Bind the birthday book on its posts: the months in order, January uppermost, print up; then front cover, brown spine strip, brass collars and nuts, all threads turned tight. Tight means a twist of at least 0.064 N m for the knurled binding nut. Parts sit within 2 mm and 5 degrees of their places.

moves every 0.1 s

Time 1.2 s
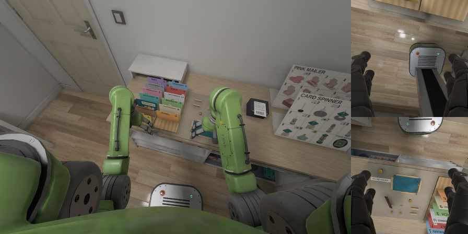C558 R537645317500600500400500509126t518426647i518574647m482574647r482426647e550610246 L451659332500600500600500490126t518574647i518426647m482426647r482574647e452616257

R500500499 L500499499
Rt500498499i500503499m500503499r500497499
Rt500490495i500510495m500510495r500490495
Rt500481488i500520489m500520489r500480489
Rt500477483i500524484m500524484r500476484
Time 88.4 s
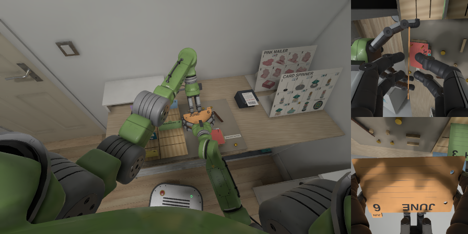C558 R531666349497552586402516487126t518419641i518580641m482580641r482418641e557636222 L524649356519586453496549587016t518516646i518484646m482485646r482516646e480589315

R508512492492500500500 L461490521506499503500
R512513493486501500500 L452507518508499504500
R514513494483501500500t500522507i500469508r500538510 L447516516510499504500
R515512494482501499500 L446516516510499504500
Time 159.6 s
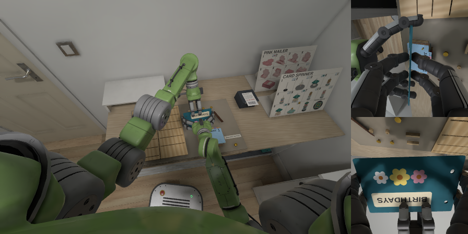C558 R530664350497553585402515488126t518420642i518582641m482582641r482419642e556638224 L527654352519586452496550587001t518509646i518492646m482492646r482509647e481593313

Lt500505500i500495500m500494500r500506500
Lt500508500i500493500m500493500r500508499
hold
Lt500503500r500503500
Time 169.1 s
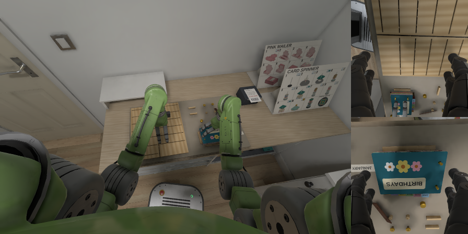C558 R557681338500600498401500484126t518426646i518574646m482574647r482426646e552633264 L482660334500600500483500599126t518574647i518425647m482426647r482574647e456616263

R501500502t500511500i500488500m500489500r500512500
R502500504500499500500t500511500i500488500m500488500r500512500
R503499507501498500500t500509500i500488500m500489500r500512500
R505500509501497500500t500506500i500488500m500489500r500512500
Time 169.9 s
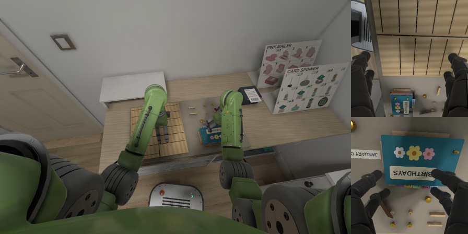C558 R561682347500600498403500476078t518448647i518542644m482545646r482458644e553631271 L482660334500600500483500599126t518574647i518425647m482426647r482574647e456616263

R509501518501495500500t500509500i500487485m500488488r500513485
R509501518501495500500t500509497i500489489m500488486r500511489
R509500518501495500500t500510493i500490494m500489491r500510494
R509500517501495500500t500509489i500497498m500491495r500503498
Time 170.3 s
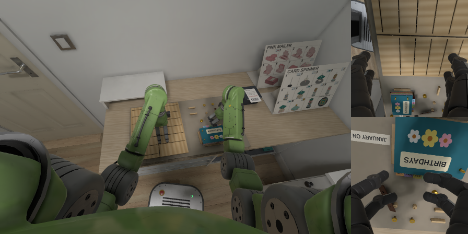C558 R565682355500600499405499469051t518461641i518528631m482529631r482472631e555629278 L482660333500600500483500599126t518574647i518425647m482426647r482574647e456616263

R509501517501495500500t500512487i500496499m500497498r500504499
R509501517501495500500t500510491m500497500
R509500518501495500500t500508495i500498500r500502500
R509500517501495500500t500501502i500498499m500497499r500502499
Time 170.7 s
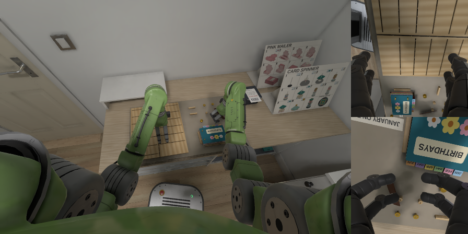C558 R569683362499600499407499462037t518473631i518525630m482526631r482475630e557626285 L482660333500600500483500599126t518574647i518425647m482426647r482574647e456616263

R509501517501495500500t500500502i500490496m500490496r500510496
R509501517501495499500t500498499i500500501m500499500r500500501
R509501517501495500500t500503498i500502501r500499501
R509502517501495500500i500505502m500505502r500495502
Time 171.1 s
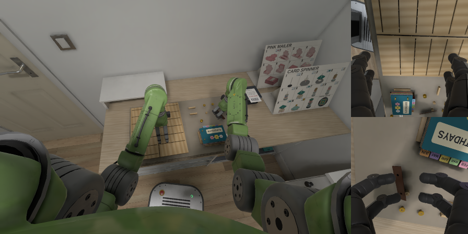C558 R572684369499600500410499456035t518473631i518523630m482523630r482477630e559622292 L482660333500600500483500599126t518574647i518425647m482426647r482574647e456616262

R508505516501496500500t500503500
R507510513500497499500
R505513510500497500500
R503514506501498500500
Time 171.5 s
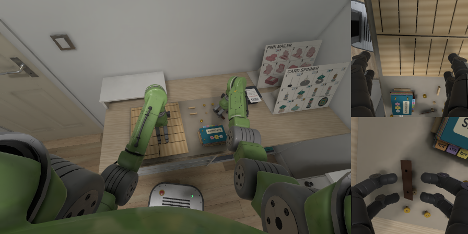C558 R575688375499600499413499451034t518475631i518525631m482525631r482475630e561618299 L482660333500600500483500599126t518574647i518425647m482426647r482574647e456616262

R502513504501499500500
R501510502501499500500
R501507502
R500505500
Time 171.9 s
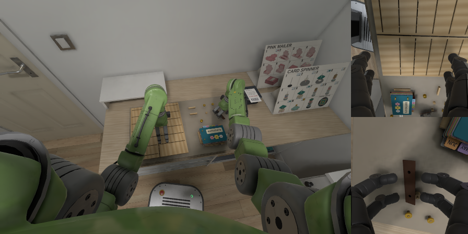C558 R576693376499600500413499450034t518475631i518525631m482525631r482475630e562617301 L482660333500600500483500599126t518574647i518425647m482426647r482574647e456616262

R500503500
hold
hold
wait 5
R499501498
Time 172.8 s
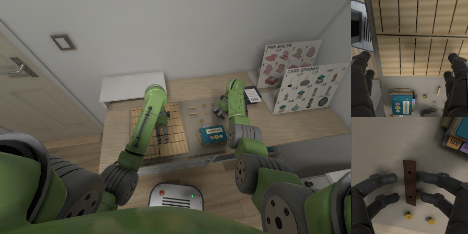C558 R576694376499600500413500450034t518475631i518525631m482525631r482475630e562617301 L482660333500600500483500599126t518574647i518425647m482426647r482574647e456616262

R499503498500499499500
R499508498
R500510499
R502507501
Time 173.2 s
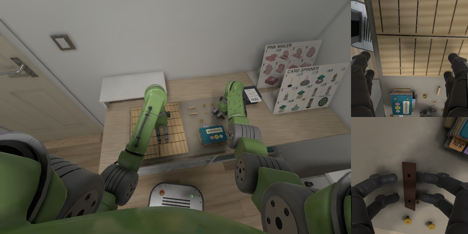C558 R575697376500600500414500450034t518475631i518525631m482525631r482475630e561617302 L482660333500600500483500599126t518574647i518425647m482426647r482574647e456616262

R505503502
R506500503500500500500
R506499502
R504498502
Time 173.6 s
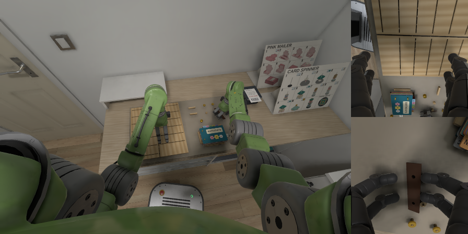C558 R578698378500600500414500450034t518475631i518525631m482525631r482475630e563614304 L482660333500600500483500599126t518574647i518425647m482426647r482574647e456616262

R502499500
R499498498
R497496497
R497496497
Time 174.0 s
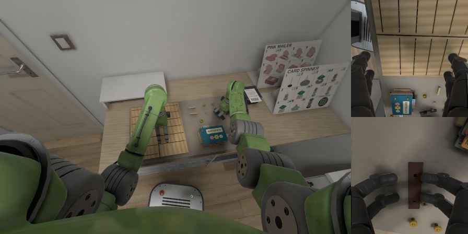C558 R578697378500600500414500450034t518475631i518525631m482525631r482475630e563615304 L482660333500600500483500599126t518574647i518425647m482426647r482574647e456616262

hold
hold
hold
R497502496500502500500
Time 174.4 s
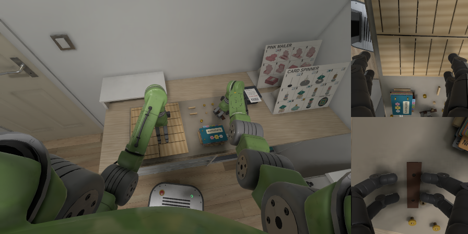C558 R578697377500600500414500450034t518475631i518525631m482525631r482475630e563615304 L482660333500600500483500599126t518574647i518425647m482426647r482574647e456616262

R496504493500503500500
R496506494
R498506497t500504500i500497500m500497500r500503500
R499504499t500506500i500495500m500495500r500505500
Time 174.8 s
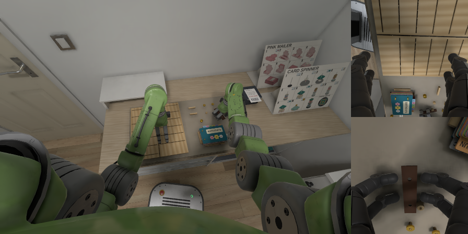C558 R576700376500600500412500452031t518477631i518524630m482524630r482476630e562617303 L482660333500600500483500599126t518574647i518425647m482426647r482574647e456616262

Ri500495500m500495500r500505500
Ri500495500m500495500r500505500
R500500498t500502500i500495500m500495500r500505500
Ri500495500m500495500r500505500
